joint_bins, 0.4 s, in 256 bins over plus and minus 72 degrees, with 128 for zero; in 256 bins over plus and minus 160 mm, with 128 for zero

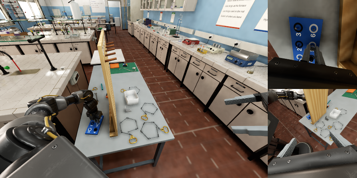R joints 89 44 -57 113 -66 30 -99, 467 -105 528, -8 80 -59, 99 10 1, 110. L joints 26 64 -42 75 -70 -19 -73, 392 584 45, 0 0 -100, 35 -94 0, 15. Torso joints 830. Base. Camera 123 47 789, 67 42 -61, 54 -84 0

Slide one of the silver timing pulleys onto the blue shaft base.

128 128 128 128 128 128 128 255 128 126 127 125 130 128 126 0 128 128 128 128
